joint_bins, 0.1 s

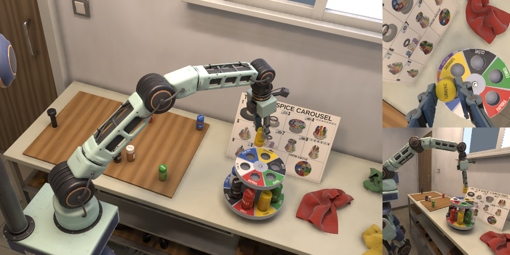R joints 37 45 -13 54 9 70 -3, 532 -473 331, 16 -16 -97, -70 -72 0, 33. Torso joints 407. Base. Camera -556 -506 1302, 70 19 -68, 32 -94 6

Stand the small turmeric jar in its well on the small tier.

131 133 128 124 129 127 126 47 128 128 128 128
